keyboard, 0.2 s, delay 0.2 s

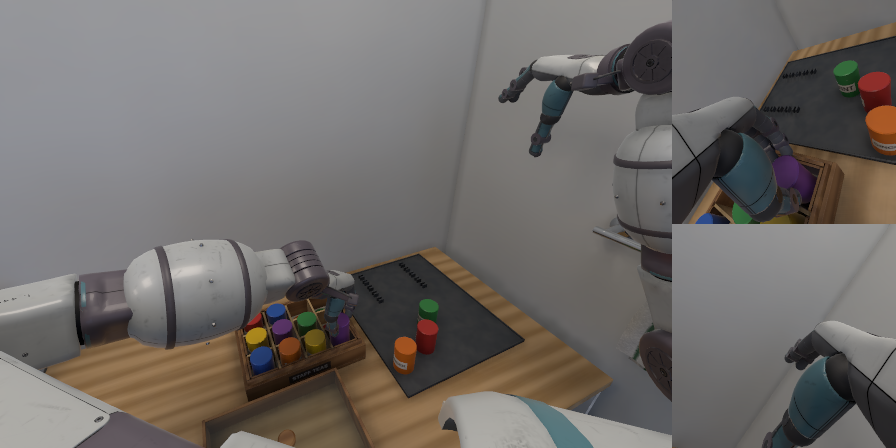R 370 124 645, -7 82 57, -11 -57 81, 119, tips 21 -14 152, 30 130 154, 6 130 155. L -9 551 541, 0 100 1, -38 1 -93, 43, tips 22 -26 153, 34 -88 155, 9 -89 155. Base. Camera 663, -1 48 88, 100 3 0

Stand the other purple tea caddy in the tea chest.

L> f5 z3 thumb 0 1 -1 index 0 -1 0
